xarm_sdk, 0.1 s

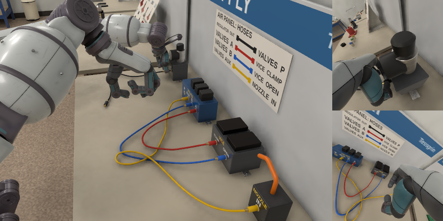R 680 -378 285, 0 0 -100, 95 -31 0, 14, tips 24 34 133, 26 82 135, 8 54 93. L 1009 205 33, 13 -19 -97, -11 -98 17, 0, tips 24 -43 133, 28 -70 135, 9 -55 79. Base. Camera 515 -1001 678, 31 76 -56, 92 -38 -1
right.set_servo_cartesian([680.1, -378.2, 285.2, 180.0, 0.1, 71.7])
right.set_gripper_position(98)
right.move_thumb(24.5, 34.1, 132.9)
right.move_index(26.0, 82.3, 135.3)
right.move_middle(8.0, 54.1, 93.1)
left.set_servo_cartesian([1008.6, 205.3, 32.6, 169.9, -8.8, -5.1])
left.set_gripper_position(0)
left.move_thumb(24.3, -42.8, 132.8)
left.move_index(28.0, -69.9, 135.5)
left.move_middle(8.6, -55.5, 78.5)
base.move(0.0, 0.0, 0.0)

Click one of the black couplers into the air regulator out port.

right.set_servo_cartesian([680.4, -378.3, 285.0, 180.0, 0.1, 71.7])
right.set_gripper_position(101)
right.move_thumb(24.5, 33.9, 132.9)
right.move_index(26.0, 82.2, 135.4)
right.move_middle(8.0, 54.1, 93.3)
left.set_servo_cartesian([1011.2, 203.2, 32.6, 169.8, -9.3, -4.6])
left.set_gripper_position(2)
left.move_thumb(27.0, -56.7, 126.5)
left.move_index(30.3, -55.0, 126.4)
left.move_middle(8.6, -55.5, 78.4)
base.move(0.1, 0.0, 0.0)
